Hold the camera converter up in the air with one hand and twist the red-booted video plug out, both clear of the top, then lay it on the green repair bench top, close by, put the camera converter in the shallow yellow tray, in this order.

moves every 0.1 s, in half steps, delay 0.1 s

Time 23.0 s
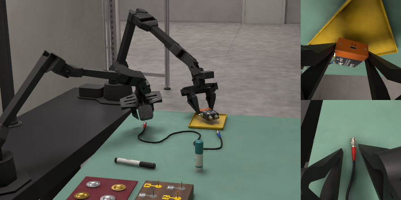C516 R491643698505585553596481522030 L552651718524584451591499542049

R483400467504500493500 L501514496
R488422478
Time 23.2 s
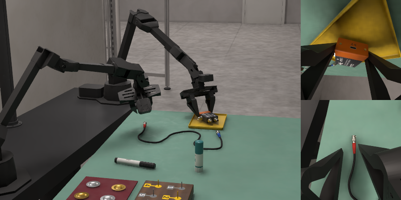C516 R489637695505585553596481522030 L552653718524584451591499542049

L501502496
hold
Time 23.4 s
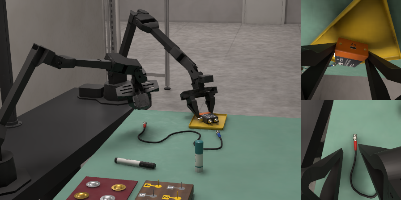C516 R488634693505585553595480523030 L552653717525583450590499543049

hold
L500502498500502498516
